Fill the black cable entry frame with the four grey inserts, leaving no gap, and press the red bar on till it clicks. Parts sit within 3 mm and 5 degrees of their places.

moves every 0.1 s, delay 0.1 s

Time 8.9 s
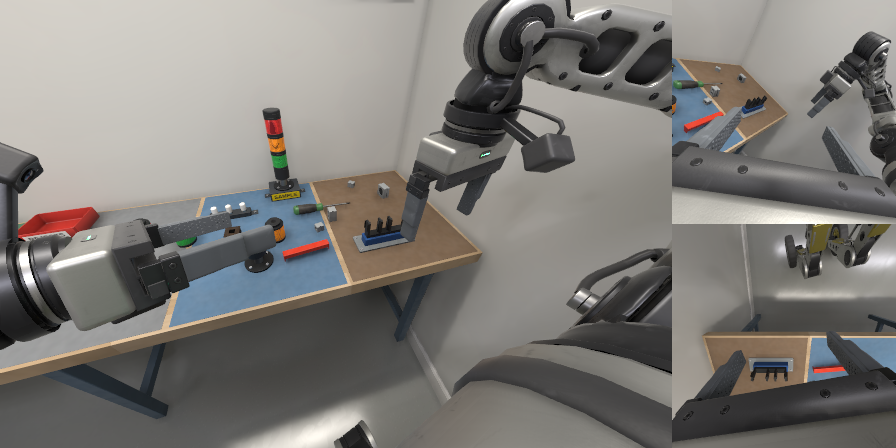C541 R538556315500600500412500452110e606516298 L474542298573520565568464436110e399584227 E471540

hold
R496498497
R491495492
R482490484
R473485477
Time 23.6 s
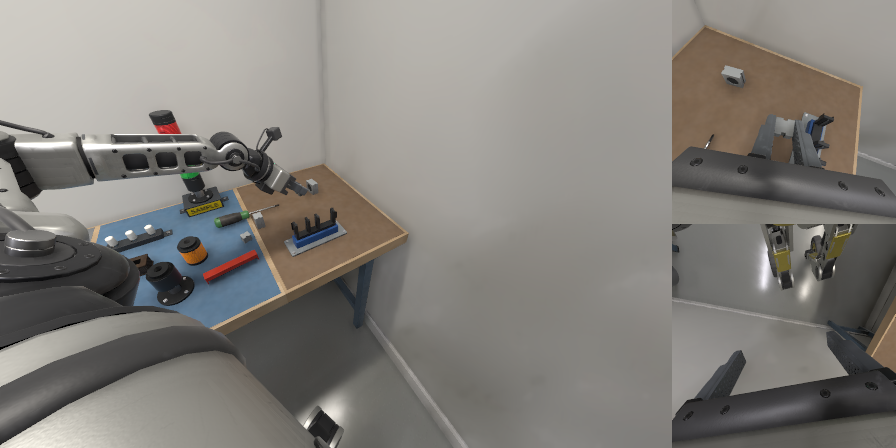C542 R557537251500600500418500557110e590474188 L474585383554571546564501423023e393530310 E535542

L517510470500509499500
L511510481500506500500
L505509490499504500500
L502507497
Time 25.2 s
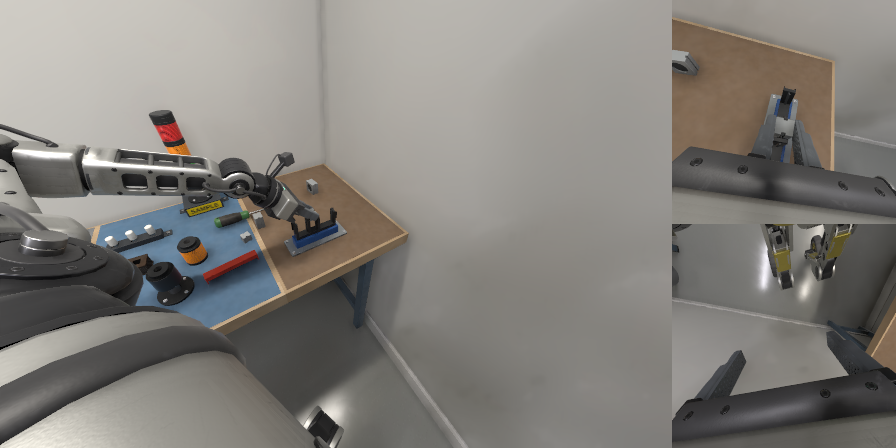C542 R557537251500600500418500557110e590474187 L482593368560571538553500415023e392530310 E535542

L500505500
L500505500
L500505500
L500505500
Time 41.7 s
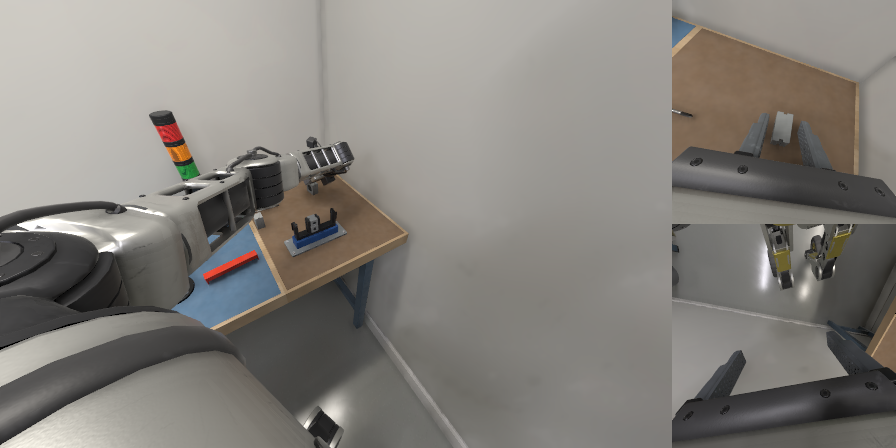C542 R557538251500600500418500557110e590474187 L474605429454568557578500563040e463550337 E535542

L499509501
L499505500
hold
hold
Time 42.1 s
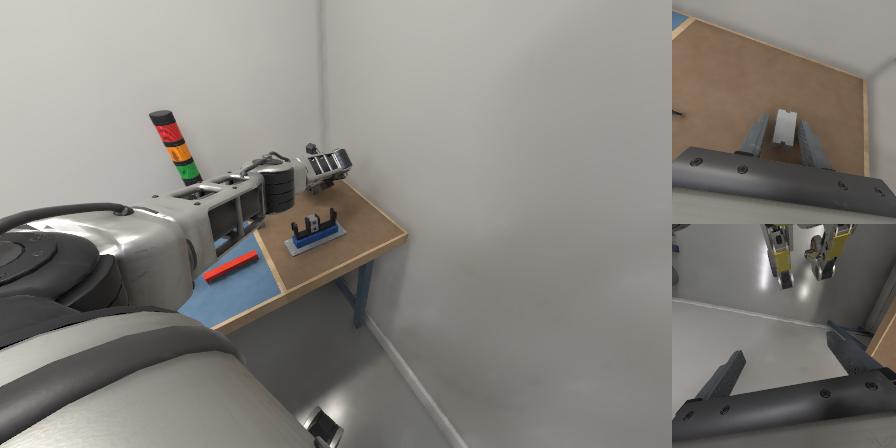C542 R557537251500600500418500557110e590474187 L473609430454568557578500563040e468552336 E535542

L500500500500500500478
hold
hold
hold
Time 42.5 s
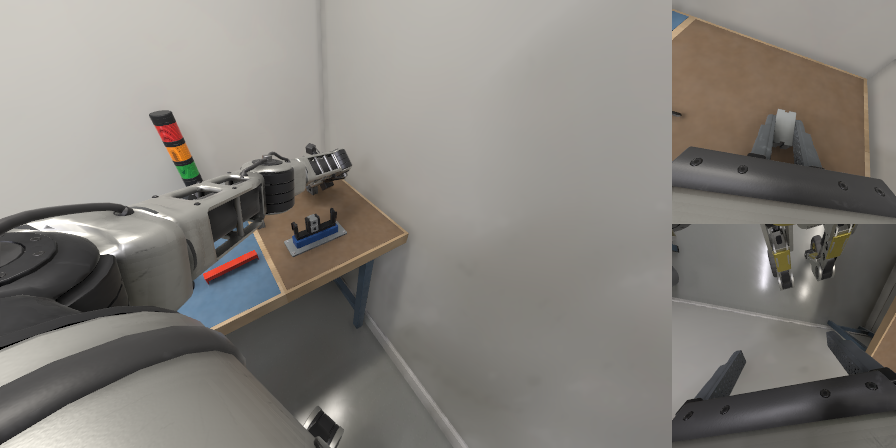C542 R557538251500600500418500557110e590474187 L473609430454568557578500563023e468552336 E535542

hold
L501500501500500500492
hold
hold
hold
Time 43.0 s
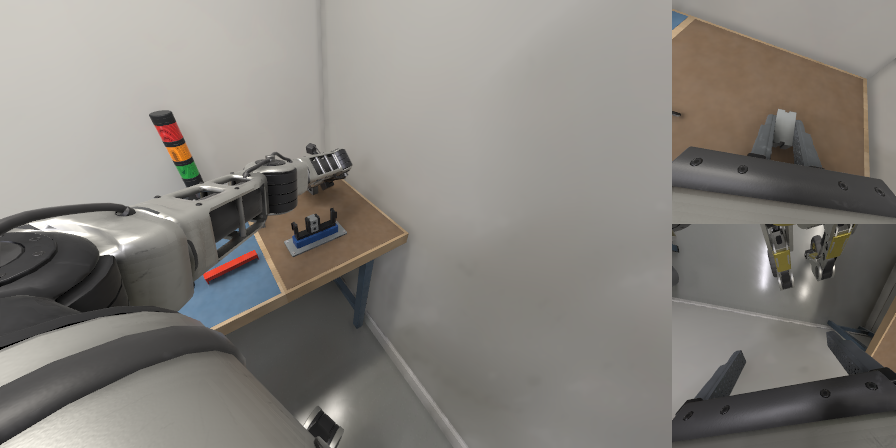C542 R557538251500600500418500557110e590474187 L473609430454568557578500563023e469552336 E535542

L500495500500501500500
L500489499500503500500
L501483497500508500500
L502479494500512500500
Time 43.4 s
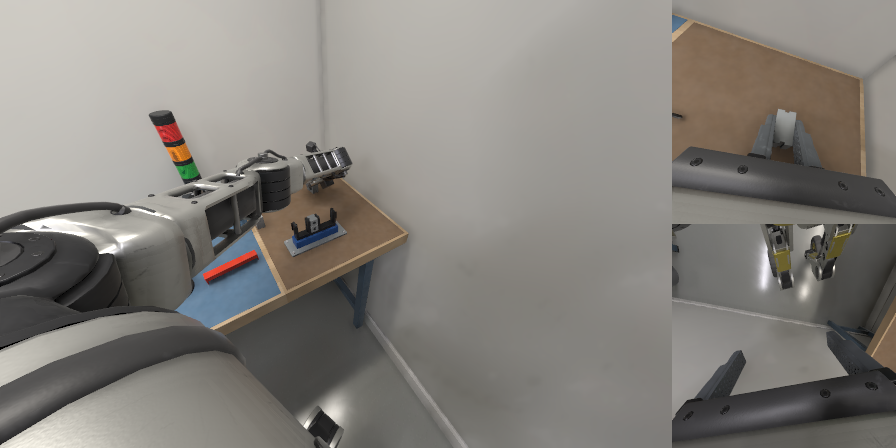C542 R557538251500600500418500557110e590474187 L473607430455568558579500561023e464551337 E535542

L504476492500515500500
L506473487500520500500
L507472483499525500500
L509473476499528500500
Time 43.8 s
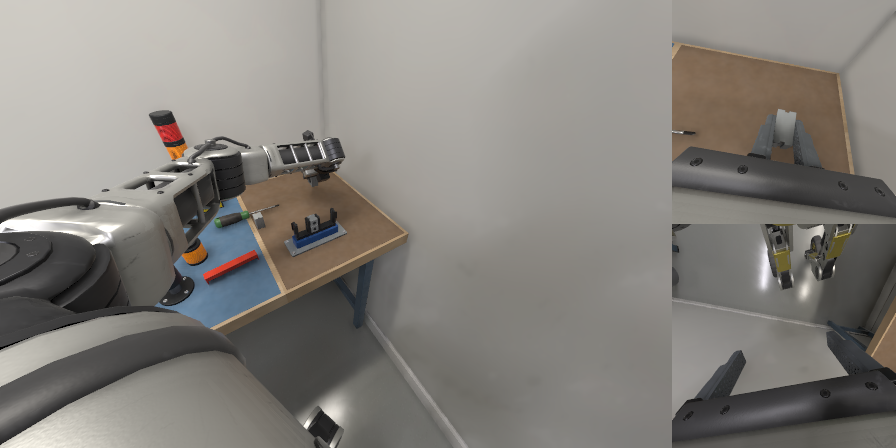C542 R557538251500600500418500557110e590474187 L475597426469568567591500541023e442545339 E535542

L512474470500531499500
L513477465500532499500
L513481462500533500500
L513486459500533500500
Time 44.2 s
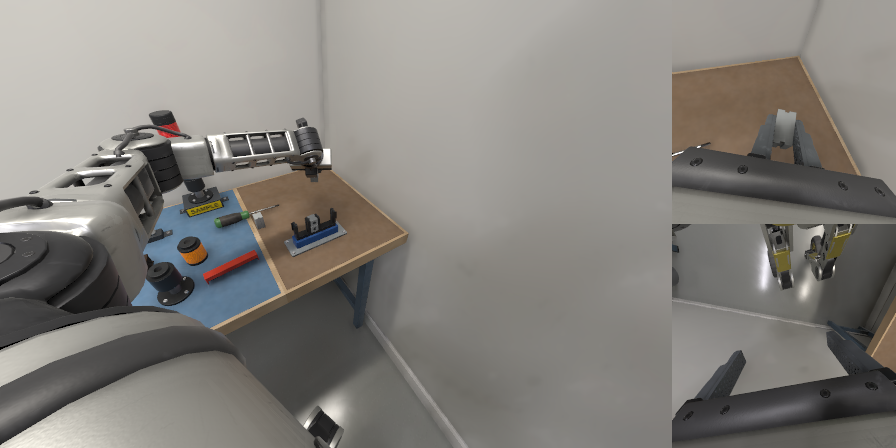C542 R557538251500600500418500557110e590474187 L479586414501568573600500498023e420539332 E535542

L513490457499533500500
L514494455499532500500
L514497454500532500500
L513502455500532499500
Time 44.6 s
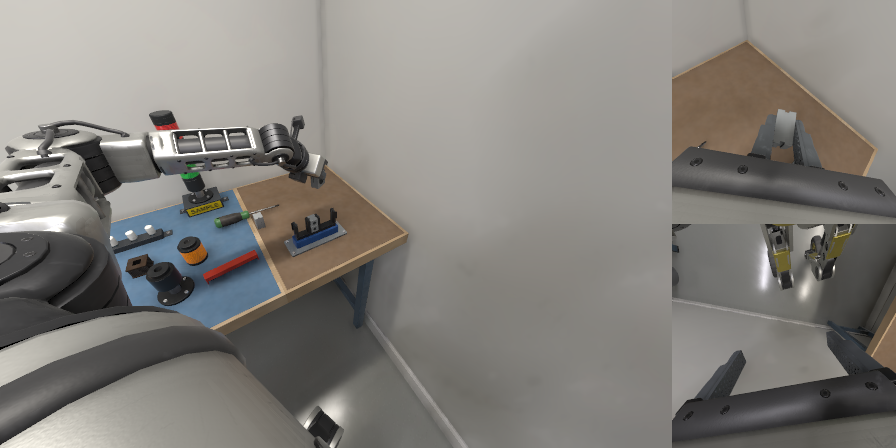C542 R557538251500600500418500557110e590474188 L485581395535568564588500452023e404535323 E535542

L511506457500531499500
L509509465500525500500
L506511475500518500500
L504511486499511500500
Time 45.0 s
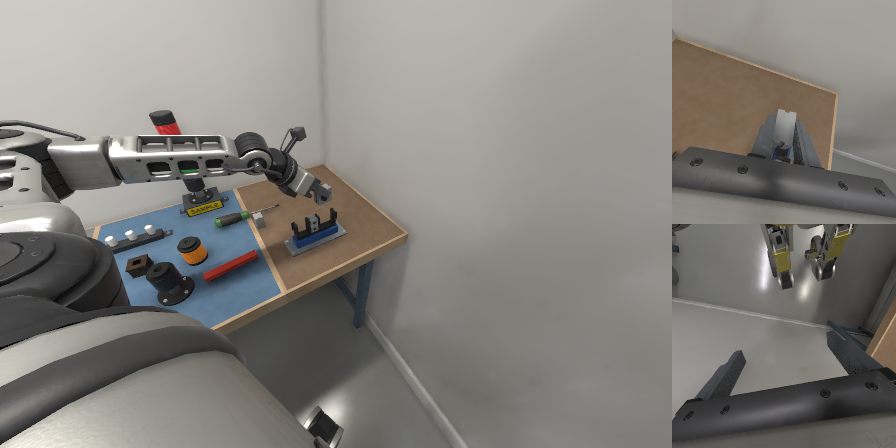C542 R557537251500600500418500557110e590474188 L489583377558568544560501420023e397533315 E535542

L501508495
hold
hold
hold
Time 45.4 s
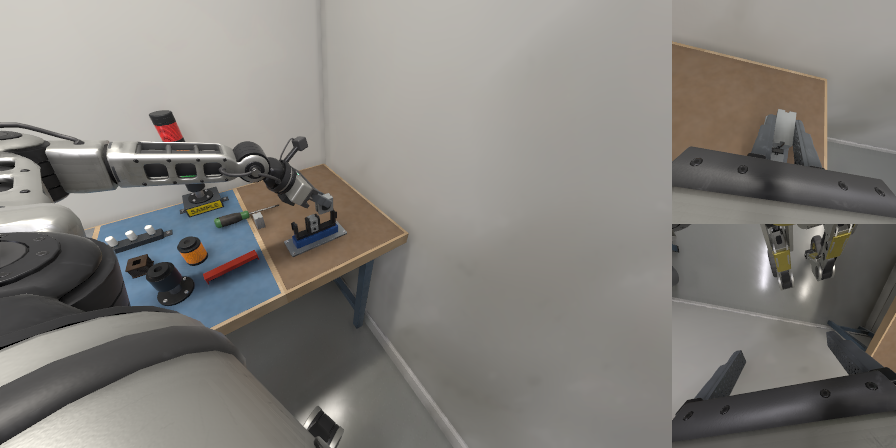C542 R557538251500600500418500557110e590474187 L490586374562568538552500414023e396533315 E535542

L501501501
L501502501500499499500
L500503500
L499504500500499500500
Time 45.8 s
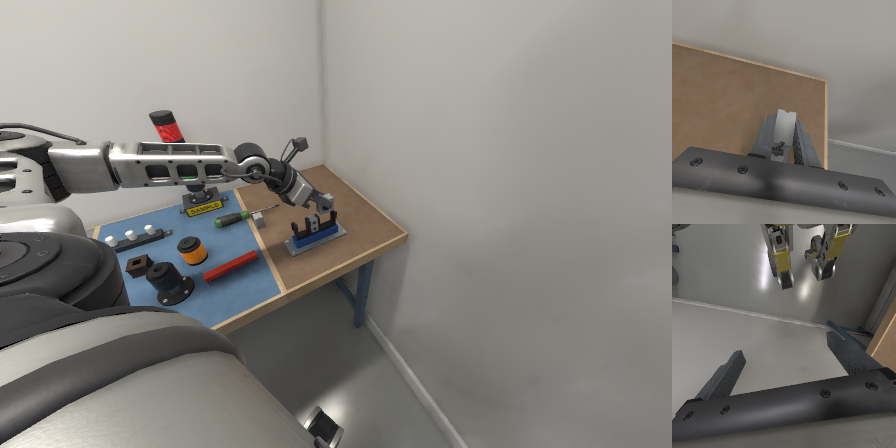C542 R557538251500600500418500557110e590474187 L490587374563568538553499415023e397533315 E535542

L500505500
L500506500
L500506500
L500505500
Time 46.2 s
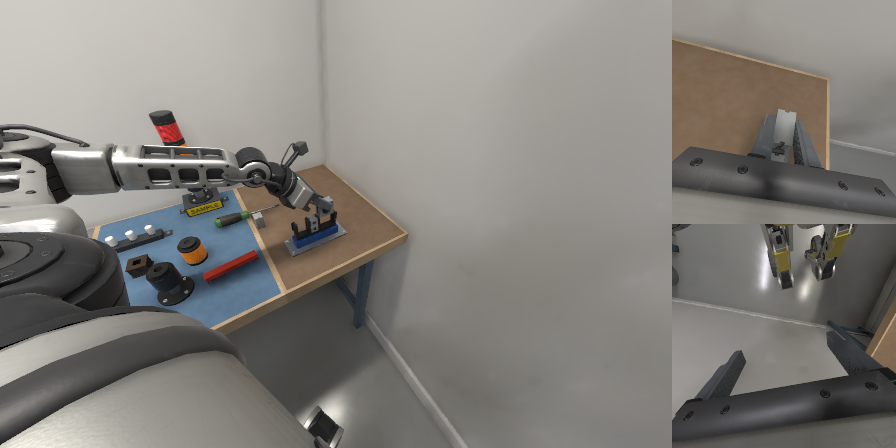C542 R557538251500600500418500557110e590474187 L490589374562568539553500415023e397533315 E535542

L500505500
L500505500
L500505500
L500505500
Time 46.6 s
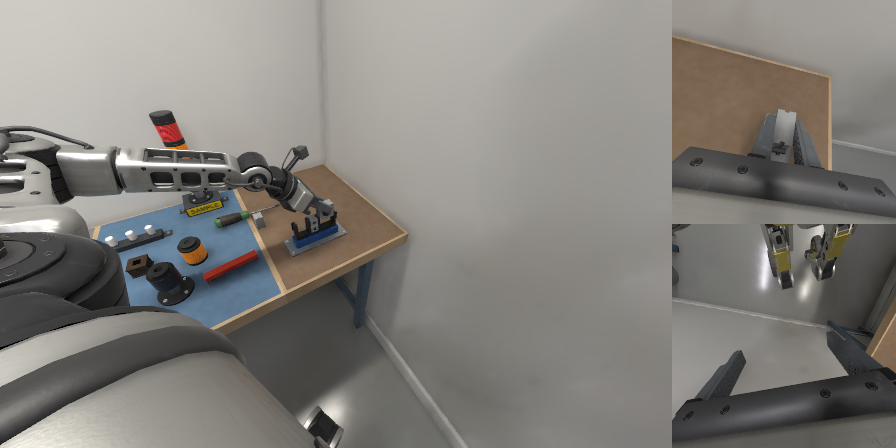C542 R557538251500600500418500557110e590474187 L490591374562568539553500415023e397534316 E535542

L500505500
L500505500
L500506500
L500506500
